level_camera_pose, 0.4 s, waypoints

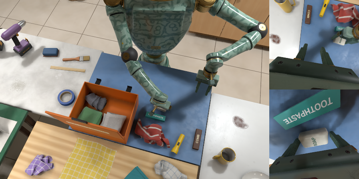R 138 1349 615, 12 96 25, -90 0 43, 103. L 350 1169 616, -14 93 -35, -93 0 36, 45. Base. Camera 1368, -2 88 48, 100 2 0
R535837404512596525410500543103 L587792404486593465407500536045 B500500500

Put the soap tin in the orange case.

R535837404512596525410500543097
